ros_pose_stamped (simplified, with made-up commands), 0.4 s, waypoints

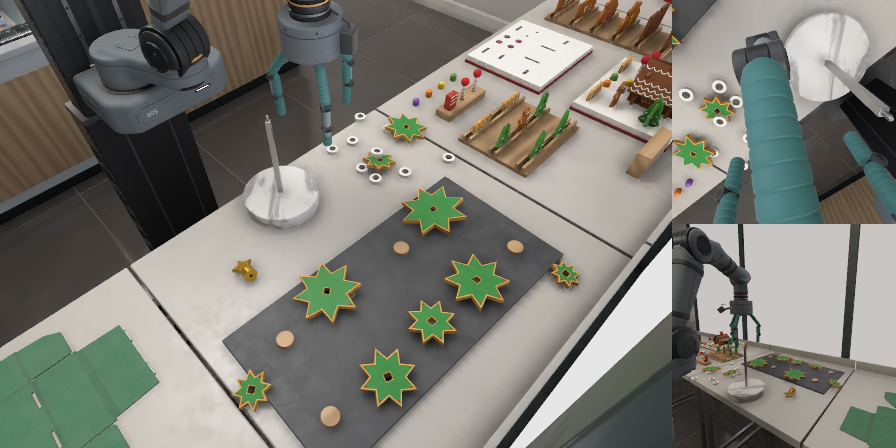R 520 146 202, 0 0 -100, 0 -100 0, 128. Base. Camera 1048 -294 725, -48 42 -77, 69 72 -3
pose: {position: {x: 0.5197, y: 0.1460, z: 0.2020}, orientation: {x: -1.000, y: 0.000, z: 0.000, w: 0.000}}
gripper: {position: 0.1280}
base: {forward: 0.0000, left: 0.0000, turn_left: 0.000}

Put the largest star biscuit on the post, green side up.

pose: {position: {x: 0.5232, y: 0.1483, z: 0.1988}, orientation: {x: -1.000, y: -0.013, z: -0.002, w: 0.000}}
